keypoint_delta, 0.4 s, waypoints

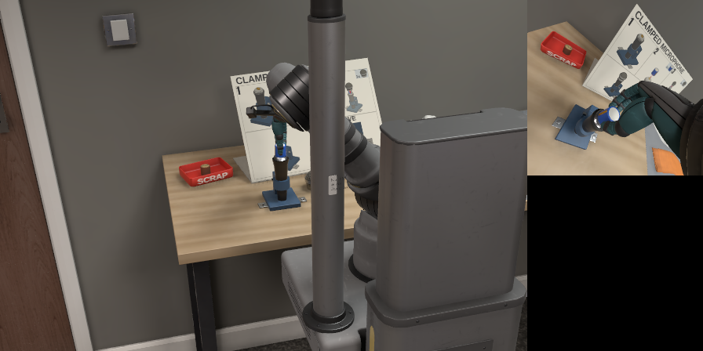R 13 552 1360, -3 100 1, 3 -1 100, 25, tips 12 20 105, 17 57 106, 3 57 105. Base. Camera 706, -2 42 91, 100 5 0

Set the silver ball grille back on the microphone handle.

R518460511521505484479496539t501484500i500517500m500518500 B500500500
